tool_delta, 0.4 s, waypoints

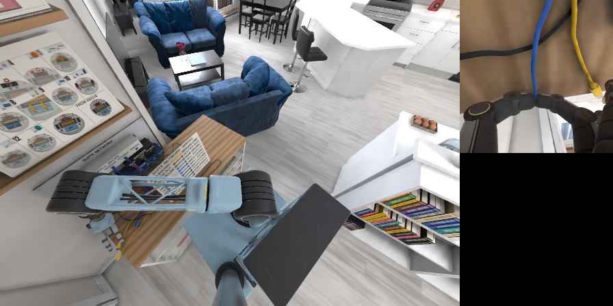R -743 1060 118, -15 95 -27, 68 -10 -73, 0, tips 0 -12 157, 30 118 163, 0 5 159, -30 117 164. Base. Camera 1898, 0 84 54, 100 0 0

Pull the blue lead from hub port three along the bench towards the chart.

R500500499500500500501t500515490i500487509m500476483r500489508 B500500500
